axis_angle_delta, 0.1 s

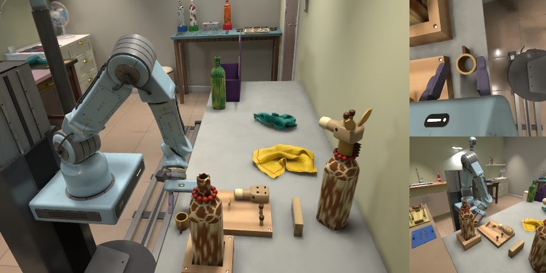R 388 -127 58, 2 -73 -69, -100 -4 1, 54. Camera 603 -761 666, -14 86 -49, 99 13 -6

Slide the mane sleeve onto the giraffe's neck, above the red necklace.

position: 0.3 -0.3 -1.9; rotation: 0.43 -0.90 0.00 0.5; gripper: 4.5
